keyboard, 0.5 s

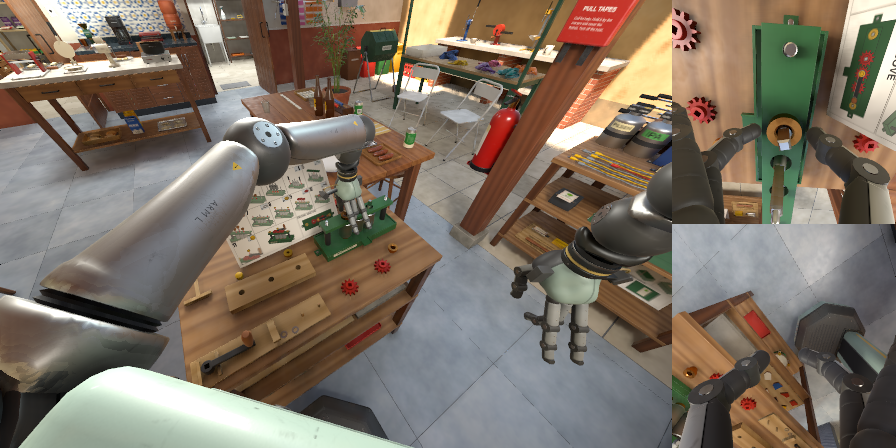R 388 446 202, -1 100 1, 1 1 -100, 28, tips 0 -24 145, 23 102 129, 0 23 147, -23 100 132. L 34 531 564, 1 100 -2, -51 2 86, 46, tips 0 32 145, 23 -97 134, 0 -31 147, -23 -100 132. Base. Camera 678, 0 72 69, 100 0 0

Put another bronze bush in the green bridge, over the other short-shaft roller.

R> a56 f65 w13 e4 z17 thumb 0 -9 0 middle 0 9 0 L> a37 r55 s31 i1 e1 ring 0 2 2
